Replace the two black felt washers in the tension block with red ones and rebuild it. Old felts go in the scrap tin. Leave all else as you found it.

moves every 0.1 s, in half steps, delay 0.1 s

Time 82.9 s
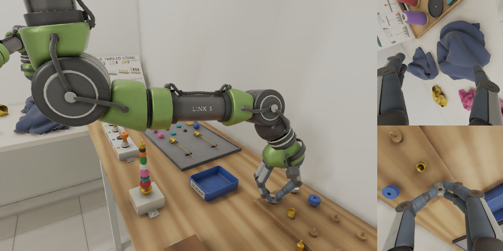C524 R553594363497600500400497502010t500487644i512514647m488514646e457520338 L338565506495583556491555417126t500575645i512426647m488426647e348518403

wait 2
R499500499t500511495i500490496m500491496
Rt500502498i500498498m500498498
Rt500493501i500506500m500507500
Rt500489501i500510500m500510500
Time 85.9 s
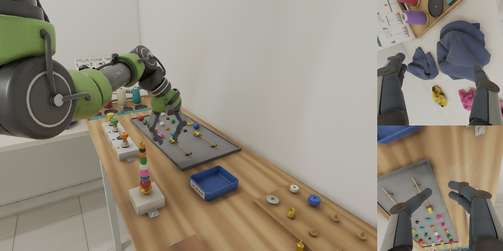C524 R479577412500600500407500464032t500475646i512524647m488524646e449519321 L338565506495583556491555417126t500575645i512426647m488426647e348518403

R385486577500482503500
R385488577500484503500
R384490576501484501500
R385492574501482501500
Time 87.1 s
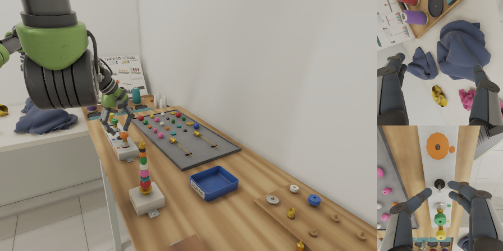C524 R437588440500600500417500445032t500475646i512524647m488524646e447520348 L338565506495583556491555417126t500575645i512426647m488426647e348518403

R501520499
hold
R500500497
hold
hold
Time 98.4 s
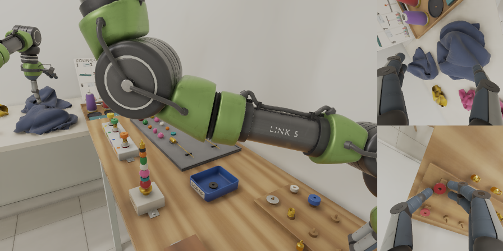C524 R582594313499600500410499544029t500476645i512522646m488522646e484515332 L338565506495583556491555417126t500575645i512426647m488426647e348518403

hold
hold
Rt500504500i500496500m500496500
Rt500512500i500488500m500488500
Rt500503499i500498499m500498499
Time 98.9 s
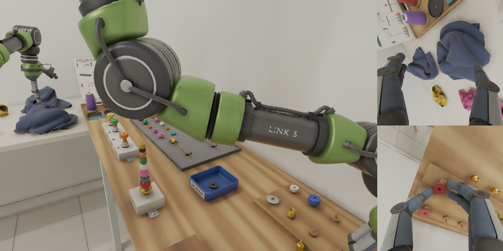C524 R582594313499600500410499544021t500480646i512519647m488519647e484515332 L338565506495583556491555417126t500575645i512426647m488426647e348518403

Rt500502500i500498500m500498500
Rt500502500i500498500m500498500
Rt500505499i500496500m500496500
Rt500502500i500498500m500498500
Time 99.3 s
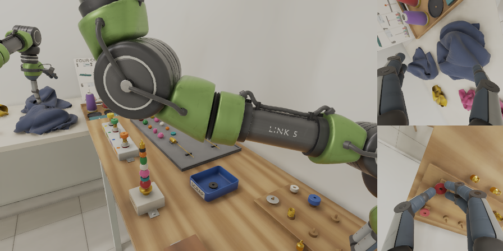C524 R582594313499600500410499544013t500485645i512515646m488515646e484515332 L338565506495583556491555417126t500575645i512426647m488426647e348518403

hold
Rt500503499i500498499m500498499
Rt500502500i500497500m500497500
Ri500499500m500499500
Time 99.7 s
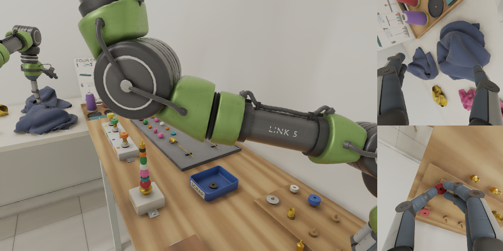C524 R582594313499600500410499544009t500487645i512513646m488513646e484515332 L338565506495583556491555417126t500575645i512426647m488426647e348518403

Rt500504499i500497499m500497499
Rt500508497i500494498m500494498
hold
hold
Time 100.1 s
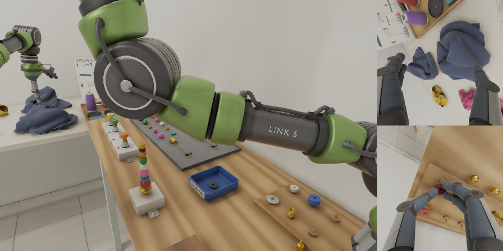C524 R582593313499600500410499544008t500488645i512513646m488512646e484515332 L338565506495583556491555417126t500575645i512426647m488426647e348518403

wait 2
R499492499
R499486499
R499476499
R494468500
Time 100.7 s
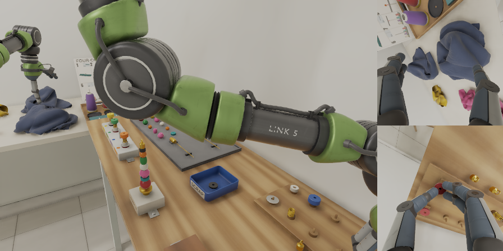C524 R582592313499600500410499544008t500488645i512513646m488512646e483515332 L338565506495583556491555417126t500575645i512426647m488426647e348518403

R484464512500496500500
R468464530500492500500
R444472557500488500500
R425480578500484500500
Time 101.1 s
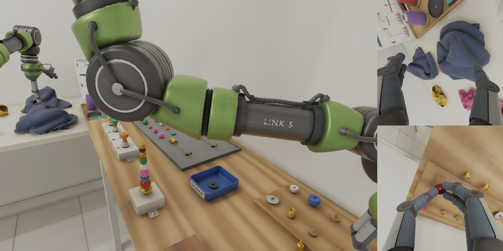C524 R579586316500600500409500542008t500488645i512513646m488512646e476517333 L338565505495583556491555417126t500575645i512426647m488426647e348518403

R410488591500480500500
R406488596500478500500
R405490597500478500500
R406490596501480501500
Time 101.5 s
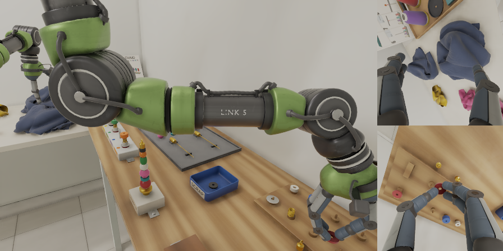C524 R564584332500600499405500531008t500488645i512513646m488512646e459520336 L338565506495583556491555417126t500575645i512426647m488426647e348518403

R406492596501480501500
R406490596503480500500
R406490596501478501500
R406490596501478501500
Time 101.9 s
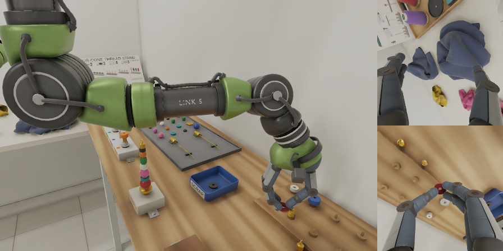C524 R547582349500600499402500519008t500488645i512513646m488512646e444520334 L338565506495583556491555417126t500575645i512426647m488426647e348518403

R407492597501478501500
R406492596501478501500
R406492596501480501500
R406492596501480501500
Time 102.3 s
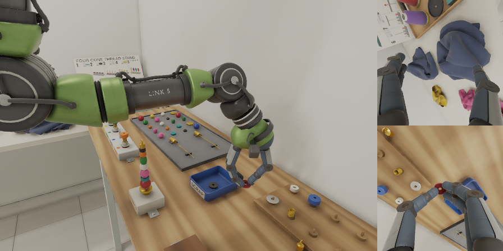C524 R531581366500600499400500506008t500488645i512513646m488512646e436519328 L338565506495583556491555417126t500575645i512426647m488426647e348518403

R406490596501480501500
R406490596503478500500
R405490594503478503500
R402492592503478503500
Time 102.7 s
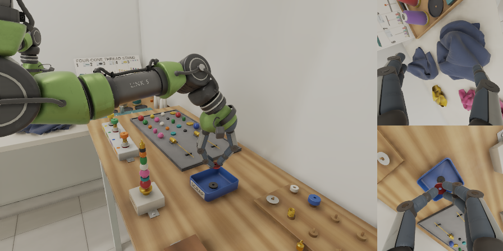C524 R514579383501600499400500493008t500488645i512513646m488512646e437518320 L338565506495583556491555417126t500575645i512426647m488426647e348518403

R400492590501480501500
R397492588501478501500
R394490585501478501500
R391490582501478501500
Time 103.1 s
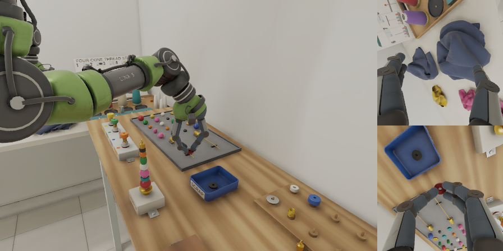C524 R497578399500600499402500480008t500488645i512513646m488512646e443518317 L338565506495583556491555417126t500575645i512426647m488426647e348518403

R389490578501480501500
R388490577500480503500
R388490577500480503500
R387492575500478503500
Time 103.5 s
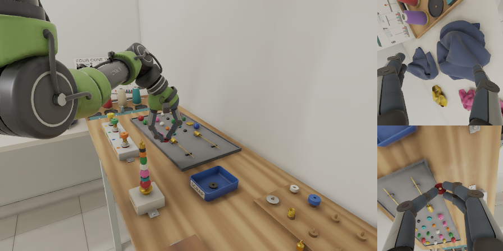C524 R477576412501600500405500468008t500488645i512513646m488512646e450520322 L338565506495583556491555417126t500575645i512426647m488426647e348518403

R387492575501478501500
R387492578501478501500
R387492578500480503500
R388494577500480503500
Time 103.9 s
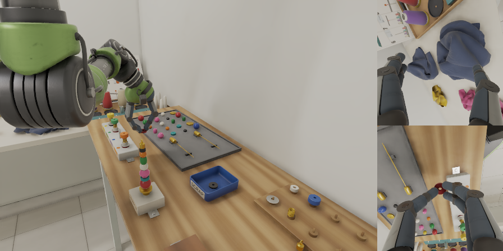C524 R458575426501600500410501456008t500488645i512513646m488512646e451521334 L338565506495583556491555417126t500575645i512426647m488426647e348518403

R396502568500480503500
R408512560501482501500
R437524540501488501500
R464528522
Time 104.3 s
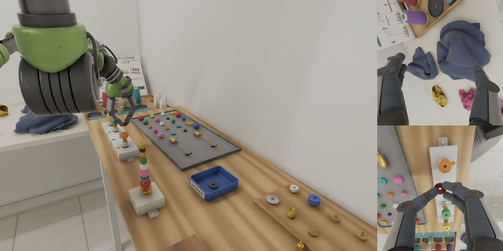C524 R440576438500600500416500446008t500488645i512513646m488512646e448520346 L338565506495583556491555417126t500575645i512426647m488426647e348518403

R489522506
R497510500
hold
hold
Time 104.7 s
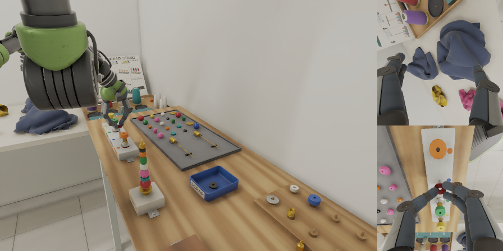C524 R437579440500600500417500445008t500488645i512513646m488512646e448520347 L338565506495583556491555417126t500575645i512426647m488426647e348518403

hold
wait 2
R505500497
hold
hold
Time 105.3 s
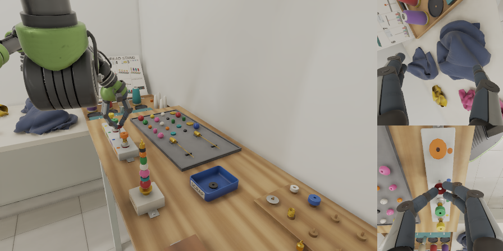C524 R437579440500600500417500445008t500488645i512513646m488512646e448520347 L338565506495583556491555417126t500575645i512426647m488426647e348518403

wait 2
R499504499
R500512500
R500518500
R501522499
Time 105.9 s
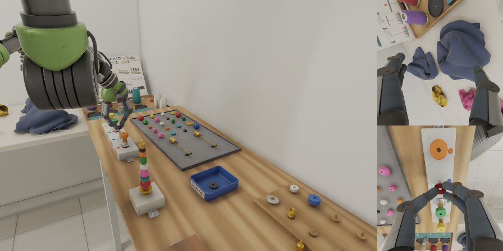C524 R437581440500600500417500445008t500488645i512513646m488512646e448520347 L338565506495583556491555417126t500575645i512426647m488426647e348518403

R500532497
R500540497
R500540497
R500534497
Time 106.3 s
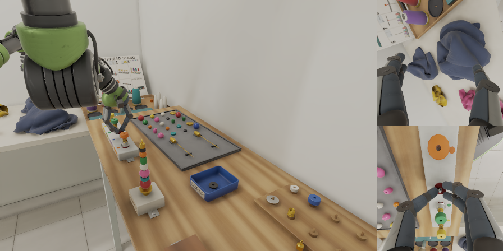C524 R437587440500600500417500445008t500488645i512513646m488512646e447520348 L338565506495583556491555417126t500575645i512426647m488426647e348518403

R501522496
hold
hold
hold
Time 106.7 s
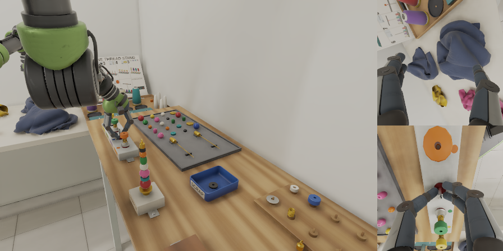C524 R437590440500600500417500445008t500488645i512513646m488512646e447520348 L338565506495583556491555417126t500575645i512426647m488426647e348518403

Rt500507497
R501500499t500502499i500498499m500499499
Rt500493500i500506500m500507500
R501498499t500486501i500512500m500513500
R500488497t500486501i500512500m500513501
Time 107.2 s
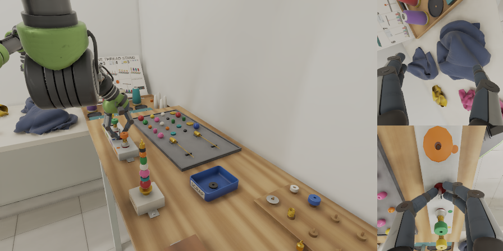C524 R437591440500600500417500445018t500482645i512517646m488517646e447520349 L338565506495583556491555417126t500575645i512426647m488426647e348518403

R500476497
R500452497i500504500
R504432496
R516426488500502500500
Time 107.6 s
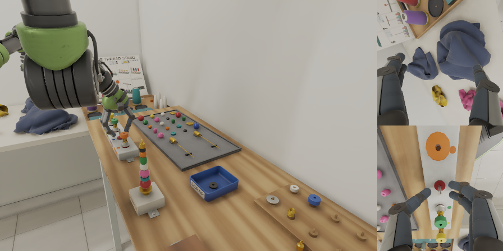C524 R437584440500600500417500445035t500473645i512525646m488525647e448520347 L338565506495583556491555417126t500575645i512426647m488426647e348518403

R534434477500504500500
R562456458500508500500
R585476442499512501500
R601494429499516501500
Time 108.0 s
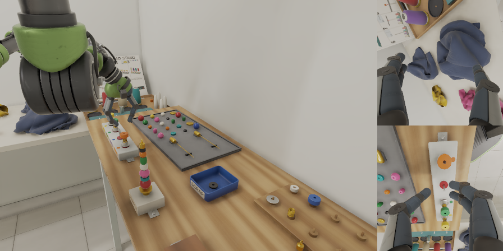C524 R446575434499600500414500448035t500473645i512525646m488525647e450521340 L338565506495583556491555417126t500575645i512426647m488426647e348518403

R607500426500516500500
R608502425500516500500
R609502426500516500500
R608504425499518499500
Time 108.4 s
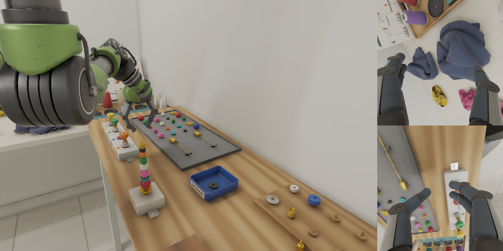C524 R465575422498600500410498457035t500473645i512525646m488525647e451520328 L338565506495583556491555417126t500575645i512426647m488426647e348518403

R608506425500518497500
R608506425500516497500
R609506426500516500500
R609506426500516500500
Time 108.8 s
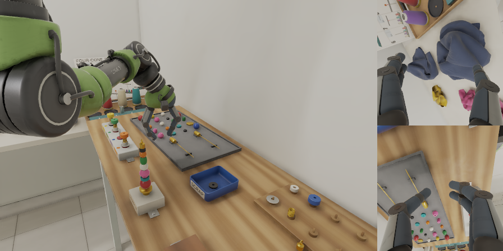C524 R484576409498600500406498466035t500473645i512525646m488525647e447519319 L338565506495583556491555417126t500575645i512426647m488426647e348518403

R609506426499516499500
R608506425500516497500
R608506425500516497500
R608508425499516499500
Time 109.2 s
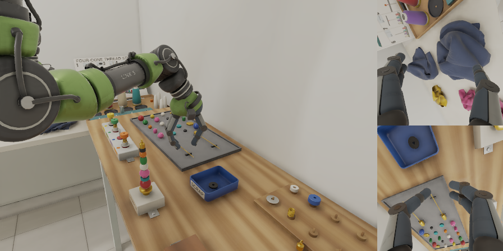C524 R503577396498600500403498476035t500473645i512525646m488525647e440518319 L338565506495583556491555417126t500575645i512426647m488426647e348518403

R609508426499516499500
R609506426499516499500
R611506427499518499500
R609506426499518499500
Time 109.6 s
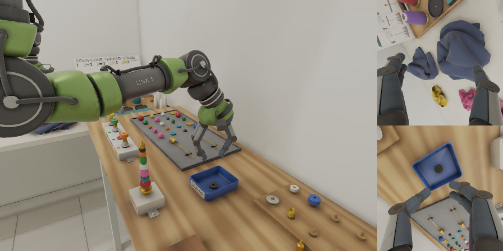C524 R522579384498600500401498486035t500473645i512525646m488525647e439519326 L338565506495583556491555417126t500575645i512426647m488426647e348518403

R609506426499516499500
R611506425500516500500
R609508426500516500500
R601514432500516497500
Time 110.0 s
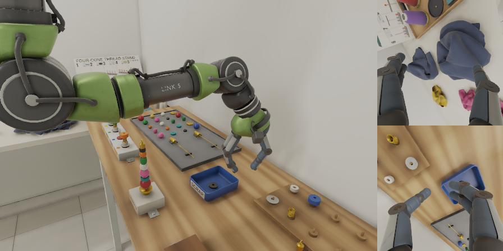C524 R541580371497600500400497496035t500473645i512525646m488525647e447521334 L338565506495583556491555417126t500575645i512426647m488426647e348518403

R586524440499514499500
R559530459
R531530477
R511522491
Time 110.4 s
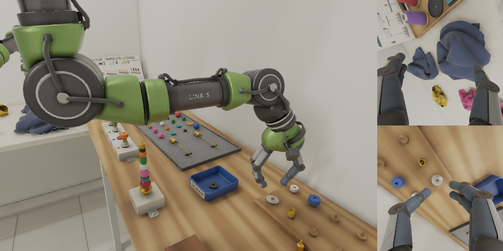C524 R553585363497600500400497502035t500473645i512525646m488525647e455521337 L338565506495583556491555417126t500575645i512426647m488426647e348518403

hold
hold
R499498499
hold
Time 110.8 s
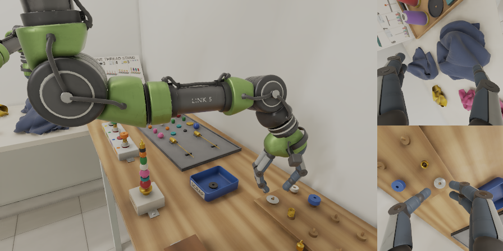C524 R553586363498600500400498502035t500473645i512525646m488525647e455521337 L338565506495583556491555417126t500575645i512426647m488426647e348518403

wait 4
R497498500
hold
hold
hold
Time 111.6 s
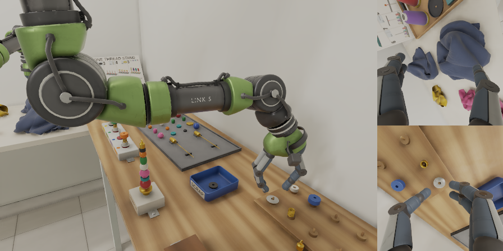C524 R553586363498600500400498502035t500473645i512525646m488525647e455521337 L338565506495583556491555417126t500575645i512426647m488426647e348518403

R500510497
R500520497
R500534497
R500540497
R500534497
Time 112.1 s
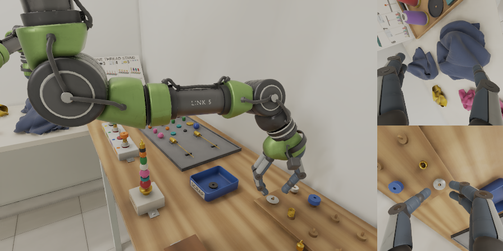C524 R553590363497600500400497502035t500473645i512525646m488525647e456521337 L338565506495583556491555417126t500575645i512426647m488426647e348518403

R500524497
R499512499
hold
hold
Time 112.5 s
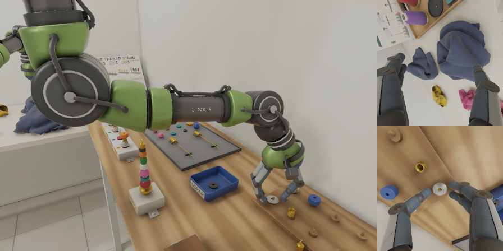C524 R553594363497600500400497502035t500473645i512525646m488525647e456520338 L338565506495583556491555417126t500575645i512426647m488426647e348518403

hold
Rt500508500i500492500m500491500
Rt500512500i500489500m500488500
Rt500512500i500488500m500488500
Rt500503499i500499500m500498499
